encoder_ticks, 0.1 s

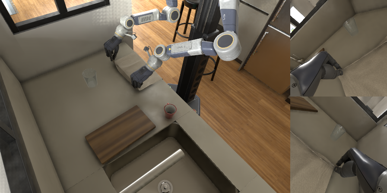R joints -62 19 69 85 -4 -47 -18, 546 -124 991, 16 3 -99, 98 12 16, 0, tips 15 40 125, 17 52 126, 6 45 63, -10 43 56, -22 42 51. L joints 42 64 -120 85 7 -44 89, 549 146 993, 17 -1 -99, -98 8 -17, 0, tips 14 -39 126, 17 -51 126, 7 -45 63, -11 -43 56, -22 -42 51. Torso joints 816. Camera 911 728 1795, -36 -49 -79, -82 57 2
1344,2263,2830,3012,2004,1511,1840,0,15,40,125,17,52,126,6,45,63,-10,43,56,-22,42,51,2524,2778,688,3019,2128,1543,3056,0,14,-39,126,17,-51,126,7,-45,63,-11,-43,56,-22,-42,51,816

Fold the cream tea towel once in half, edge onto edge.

1478,2371,2787,2900,1972,1541,1749,0,17,59,117,20,33,118,6,44,63,-10,43,56,-21,41,51,2455,2800,717,2909,2196,1607,3028,1,16,-63,117,20,-31,117,7,-45,63,-10,-43,55,-21,-41,51,815
